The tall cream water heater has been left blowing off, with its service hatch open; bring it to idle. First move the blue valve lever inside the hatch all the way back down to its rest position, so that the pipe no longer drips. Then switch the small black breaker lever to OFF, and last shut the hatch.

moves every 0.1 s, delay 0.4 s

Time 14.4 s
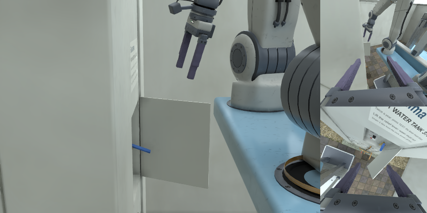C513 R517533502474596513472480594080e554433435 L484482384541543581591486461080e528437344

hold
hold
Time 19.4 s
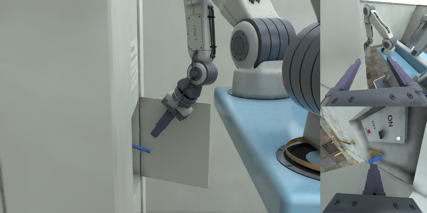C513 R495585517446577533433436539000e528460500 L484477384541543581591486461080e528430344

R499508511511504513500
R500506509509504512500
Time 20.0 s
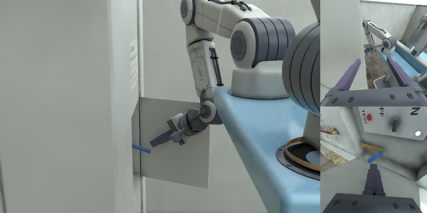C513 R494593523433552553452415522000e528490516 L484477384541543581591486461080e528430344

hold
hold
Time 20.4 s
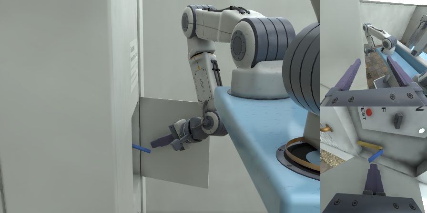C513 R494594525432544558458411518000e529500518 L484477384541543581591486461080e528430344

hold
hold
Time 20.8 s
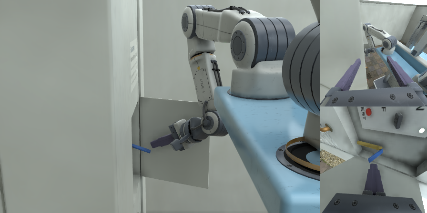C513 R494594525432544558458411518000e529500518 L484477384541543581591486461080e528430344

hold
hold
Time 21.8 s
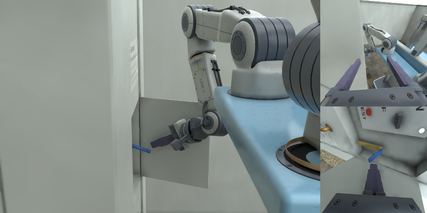C513 R494594525432544558458411518000e529500518 L484477384541543581591486461080e528430344

R493517499498499498500
R489524499497498496500
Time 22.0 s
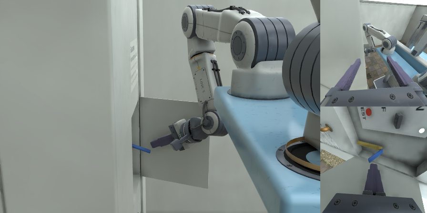C513 R494594525432544558458411518000e529500518 L484477384541543581591486461080e528430344

R487526500496498495500
R483529500495498495500
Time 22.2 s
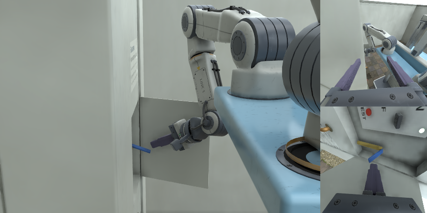C513 R494594525432544558458411518000e529500518 L484477384541543581591486461080e528430344

R477530500494497495500
R472525501494496497500
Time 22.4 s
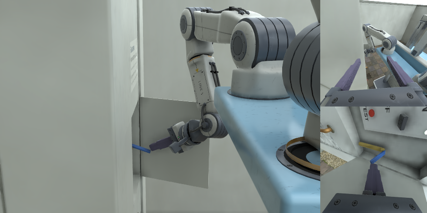C513 R492597525432545557457412519000e526502517 L484477384541543581591486461080e528430344

R469520501494495498500
R466514501
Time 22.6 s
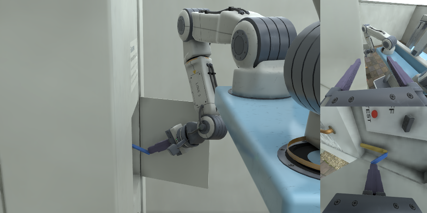C513 R492600525432548556455413520000e525502517 L484477384541543581591487461080e528430344

R466508501
R472503501499498501500
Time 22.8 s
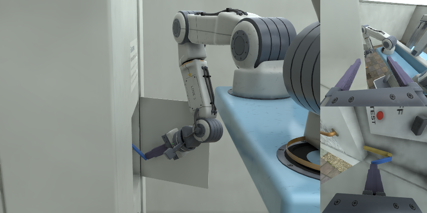C513 R489604525433551554453415522000e522503516 L484477384541543581591486461080e528430344

hold
R491499500
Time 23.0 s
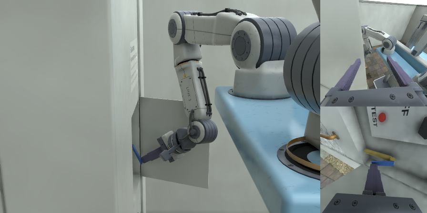C513 R485607525433554551451416524000e519504515 L484477384541543581591486461080e528430344

R497499500
R499499500
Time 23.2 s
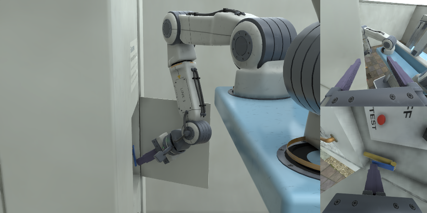C513 R481609525433555550450417525000e513504512 L484477384541543581591486461080e528430344

hold
hold
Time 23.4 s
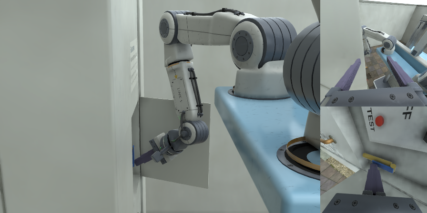C513 R481609525434556550450417526000e513503512 L484477384541543581591486461080e528430344

R497498499
hold
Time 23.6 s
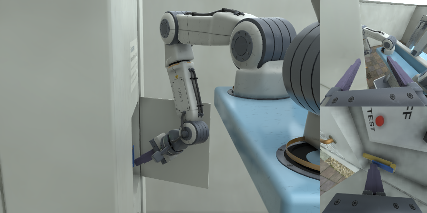C513 R481609525433555549450417525000e513504512 L484477384541543581591486461080e528430344

L500500500
R501494495499497501500
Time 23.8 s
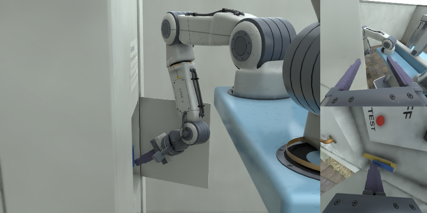C513 R481609525432555549451417525000e514504513 L484477384541543581591486461080e528430343

R509485489496495501500
R514472480493491502500
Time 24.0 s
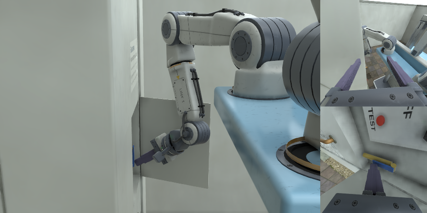C513 R481609525432555549451417525000e514504513 L484477384541543581591486461080e528430343

R517459474491489504500
R512448469490486507500
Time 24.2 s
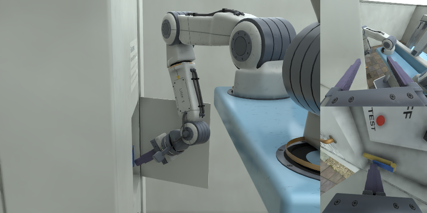C513 R482609525432555549450417525000e515504513 L484477384541543581591486461080e528430344

R505441465489484509500
R497443463490482510500
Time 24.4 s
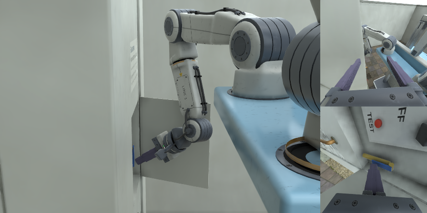C513 R483606523431556546450417525000e516502513 L484477384541543581591486461080e528430344

R488450463491482510500
R481463466493484510500
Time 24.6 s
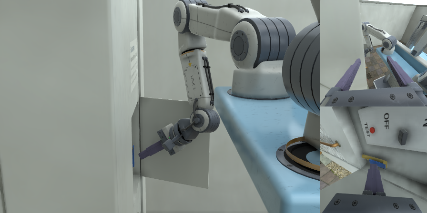C513 R486599519427556538450417527000e523496515 L484477384541543581591486461080e528430343

R475478472495487509500
R477494481498492508500
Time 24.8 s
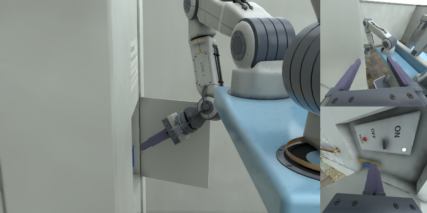C513 R486587511419553525453416527000e532482515 L484477384541543581591486461080e528430343

R485509491
R493519496
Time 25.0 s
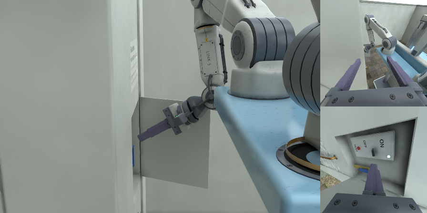C513 R483580505414550514455415527000e533477513 L484477384541543581591486461080e528430343

R498524499500501501500
R499521500 L500500500
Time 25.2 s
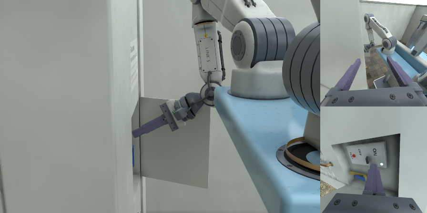C513 R479578501411546508457413526000e531477512 L484477384541543581591486461080e528430343

hold
R497512500499500498500
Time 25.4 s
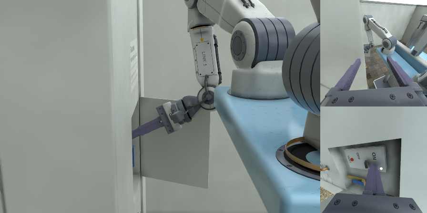C513 R477581501411544507459412525000e529481513 L484477384541543581591486461080e528430344

hold
hold
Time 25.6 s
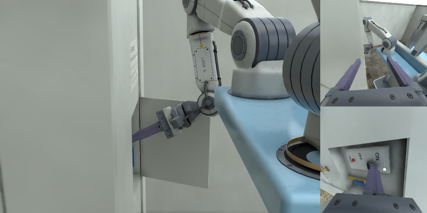C513 R477582501410543508460412525000e529484514 L484477384541543581591486461080e528430344

hold
R509498499497501497500
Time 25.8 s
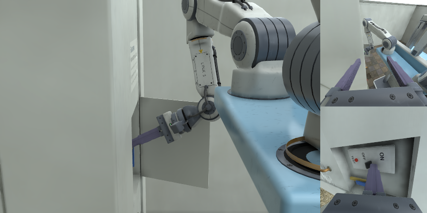C513 R477586501410543508460412526000e528487515 L484477384541543581591486461080e528430344

R519495498493501494500
R529489499488502491500
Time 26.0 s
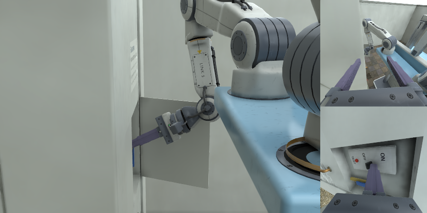C513 R477586501411544508459412526000e527487515 L484477384541543581591486461080e528430343

R536483501485503489500
R539474505483505488500
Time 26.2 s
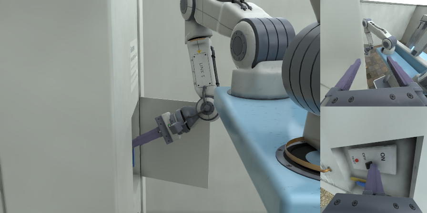C513 R477586500411545508458413527000e528487515 L484477384541543581591486461080e528430343

R541467510482506488500
R542460513483508488500
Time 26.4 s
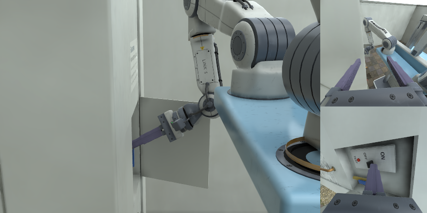C513 R480585500413548506456416530000e530485515 L484477384541543581591486461080e528430343

R544457514485509489500
R545455515488511490500
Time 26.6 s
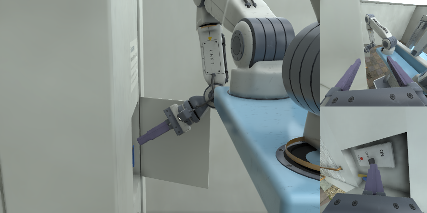C513 R486582500416554503451422538000e535478514 L484477384541543581591486461080e528430344

R546455517490512491500
R546456521492513491500
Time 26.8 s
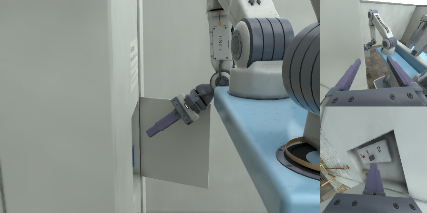C513 R495574503421561500447432550000e545462507 L484477384541543581591486461080e528430343

R546459525493514491500
R545464530494515490500
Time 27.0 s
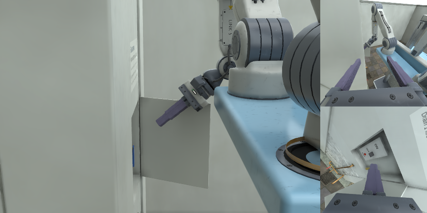C513 R502567505424565500447439558000e551452498 L484477384541543581591486461080e528430343

R544472534494515489500
R540488537494515488500
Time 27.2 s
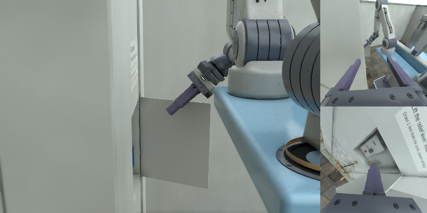C513 R510559508428569502448444565000e555444489 L484477384541543581591486461080e528430344

R534506536493515488500
R524524530492514488500
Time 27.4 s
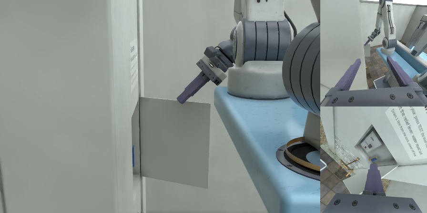C513 R516554512431572504450448570000e557441485 L484477384541543581591486461080e528430344

R516536521491512489500
R508539510492510491500
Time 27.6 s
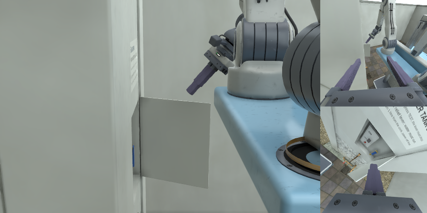C513 R525549519438578508454455577000e559436477 L484477384541543581591486461080e528430343

R503535502493507493500
R501523499495505495500
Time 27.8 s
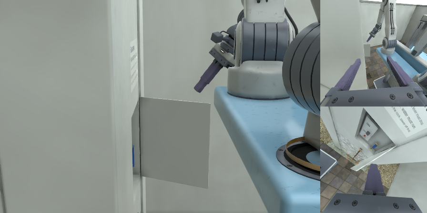C513 R529551524442581509457460581000e559437478 L484477384541543581591486461080e528430343

R500512499
R500504499499501499500
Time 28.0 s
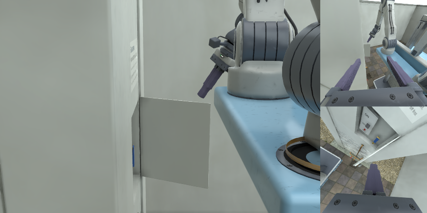C513 R531557527448585509460467586000e559439482 L484477384541543581591486461080e528430343

hold
hold
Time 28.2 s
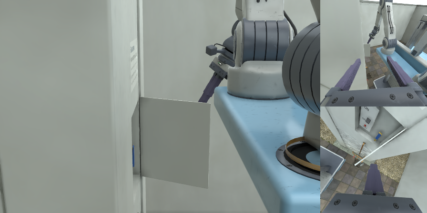C513 R532564527452588507463473589000e558443488 L484477384541543581591486461080e528430343

R497500492497503501500
R492500483493506502500
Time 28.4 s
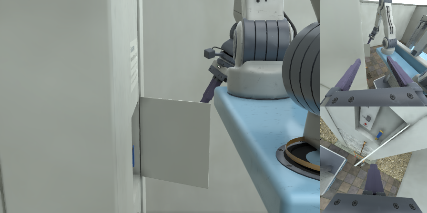C513 R532565527453588506464474590000e558444489 L484477384541543581591486461080e528430344

R484500469487510503500
R478500458484512504500
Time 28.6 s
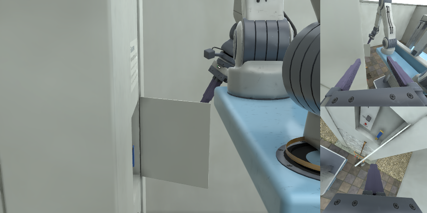C513 R532565527453588506464474590000e558444489 L484477384541543581591486461080e528430344

R472500452481513505500
R467500451480513506500
